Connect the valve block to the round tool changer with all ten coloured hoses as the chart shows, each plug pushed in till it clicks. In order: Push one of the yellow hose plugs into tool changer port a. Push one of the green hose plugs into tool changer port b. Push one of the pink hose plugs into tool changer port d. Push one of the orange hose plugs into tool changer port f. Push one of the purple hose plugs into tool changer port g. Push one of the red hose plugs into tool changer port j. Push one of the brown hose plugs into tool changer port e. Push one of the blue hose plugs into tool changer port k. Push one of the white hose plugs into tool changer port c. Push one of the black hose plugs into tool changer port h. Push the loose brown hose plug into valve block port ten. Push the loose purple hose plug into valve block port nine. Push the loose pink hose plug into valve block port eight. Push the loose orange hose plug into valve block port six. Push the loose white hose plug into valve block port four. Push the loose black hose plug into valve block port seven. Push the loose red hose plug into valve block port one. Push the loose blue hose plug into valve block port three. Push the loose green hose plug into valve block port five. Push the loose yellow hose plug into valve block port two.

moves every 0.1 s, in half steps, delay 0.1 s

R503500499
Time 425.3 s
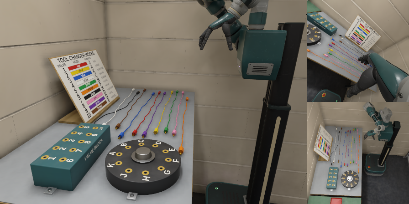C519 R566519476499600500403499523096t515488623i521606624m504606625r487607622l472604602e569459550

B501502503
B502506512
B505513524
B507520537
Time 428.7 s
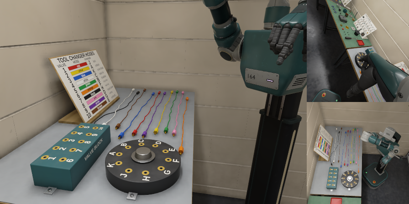C519 R590519383500600500412499452072t515488623i515605624m505545584r489541581l478540584e543459440

Rm501498493l500499477
Rm501499495r501500498l501501495
Rr501500498l501500498
Rl501500498
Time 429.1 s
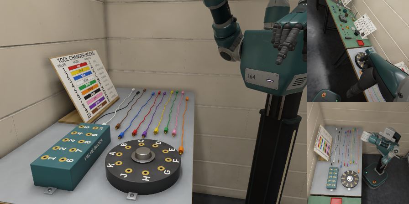C519 R590519383500600500412499452072t515488623i515605624m506543576r490540571l479539562e543459440

Rr500500498
Rr500500498
Rr500500498
hold
hold
Rr500501499
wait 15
R502492488494496494500t500504501i500490502e497492514
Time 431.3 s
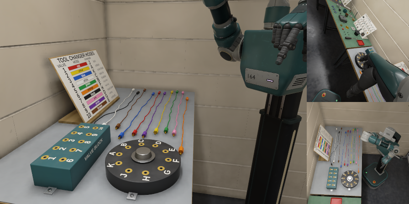C519 R590519383500600500412499452071t515488623i515605624m507543574r490540566l479539560e543459440

R501482473488490489500t500510502i500484502e495484529
R499472463484484484500t500511501i500484501e491482541
R499464456480480482500t500513500i500489500e488484548
R495460450477480480500t500510500i500489500e481492544
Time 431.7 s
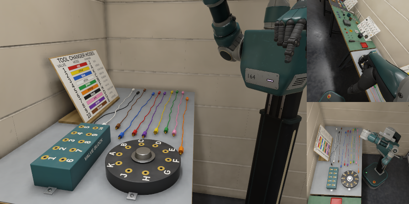C519 R590516378507599493416502446055t515497625i515590626m507543574r490540566l479539560e542456445

R492456448474480481500t500511500i500488500e467508532
R487454449472480485500t500512500i500489500
R484452450469480486500t500510500i500488500
R479450455468480487500t500510500i500494500
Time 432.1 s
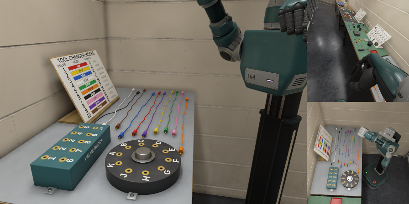C519 R588505365524594475427500432031t515513625i515575626m507543574r490540566l479539560e534459453

R476446457469480490500t500509500i500494500
R471444461468482492500t500510500
R465444463466484495500t500509498i501487497m500500499r500500499l500501499
R459444466465484497500t500501500i500499500m499500500e462534525
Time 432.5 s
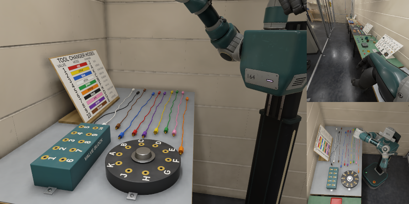C519 R583494356534585460436490424018t515523625i515568626m507543574r490540566l479539560e526465456

R453446470464486499500t500501500e462536527
R447446476464488503500e459546521
R443448480465488506500t500501500r500500501l500499501e458554518
R441452484464490508500
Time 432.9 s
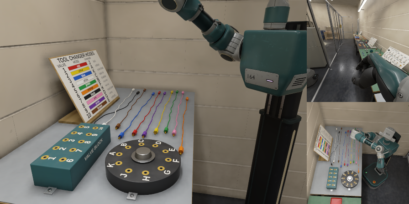C519 R570479348539571442446467423013t515526624i515566626m506543574r490540566l479540559e516476462

R436456488465492510500
R434458496466494513500
R432464499465496515500
R431470506467498519500
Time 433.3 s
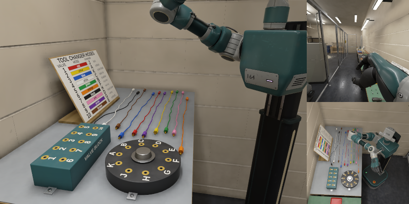C519 R555469346537557427454443432013t515526624i515566626m506543574r491540566l479539560e509486467

R431476510468500521500e477542533
R432482513470500522500
R432490516472502526500
R434498521474502527500
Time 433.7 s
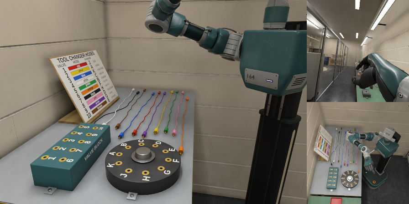C519 R539464348529545415466422447013t515526624i515566626m506543574r491540566l479539560e505495474

R437504525476504528500
R438508526478504529500
R442514528479504530500
R447520530481506531500
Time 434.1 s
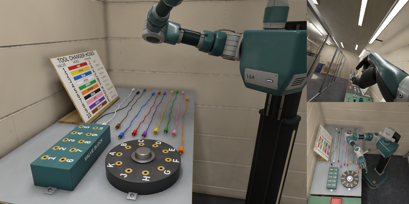C519 R525464353519535408481410461013t515526624i515566626m506543574r491540566l479539560e503503480

R451526532484506534500
R454532534485506535500
R458536532489506533500
R476524519494504519500
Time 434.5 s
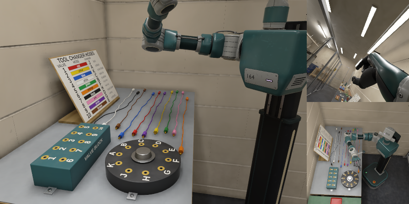C519 R513470360507527404503404473013t515526624i515566626m506543574r491540566l479539560e501513488

R495508504
R505500498
hold
hold
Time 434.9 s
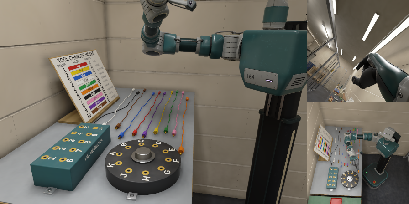C519 R509473363503524403511404476013t515526624i515566626m506543574r491540566l479539560e502516490

hold
R505498498
hold
hold
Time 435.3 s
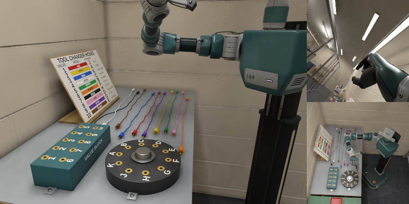C519 R509473363503525403511404476013t515526624i515566626m506543574r491540566l479539560e502516491

hold
R489520517496502516500
R473544533494504531500
R466558541494504536500
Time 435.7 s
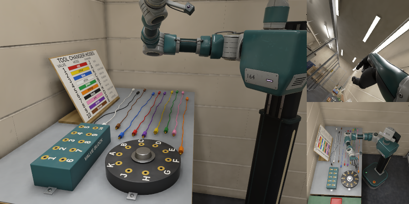C519 R506477367499522403521405478013t515526624i515566626m506543574r491540566l479539560e502519495

R471562541496504537500
R476568539500502538500
R481572540501502539500
R482578542502500538500
